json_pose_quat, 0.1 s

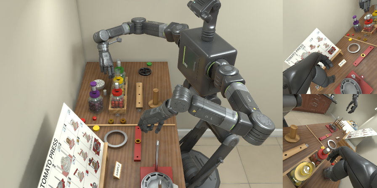R 429 -279 210, 1 1 -100, 4 100 1, 30, tips 15 24 125, 24 70 126, 6 69 125, -10 40 66, -21 39 59. L 418 330 333, 0 0 -100, -82 57 0, 26, tips 14 -26 124, 24 -67 125, 6 -67 125, -10 -40 66, -22 -39 60. Base. Camera 750 1089 1191, -28 -73 -63, -94 35 0
{"right": {"position": [0.429, -0.279, 0.210], "rotation": [0.004, 0.021, 1.000, 0.005], "gripper": 0.030, "thumb": [0.015, 0.024, 0.125], "index": [0.024, 0.070, 0.126], "middle": [0.006, 0.069, 0.125], "ring": [-0.010, 0.040, 0.066], "little": [-0.021, 0.039, 0.059]}, "left": {"position": [0.418, 0.330, 0.333], "rotation": [0.000, 0.465, -0.885, 0.002], "gripper": 0.026, "thumb": [0.014, -0.026, 0.124], "index": [0.024, -0.067, 0.125], "middle": [0.006, -0.067, 0.125], "ring": [-0.010, -0.040, 0.066], "little": [-0.022, -0.039, 0.060]}, "base": [0.000, 0.000, 0.000]}

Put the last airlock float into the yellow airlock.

{"right": {"position": [0.439, -0.319, 0.164], "rotation": [0.003, 0.008, 1.000, 0.004]}, "left": {"thumb": [0.015, -0.026, 0.124], "little": [-0.021, -0.039, 0.060]}}
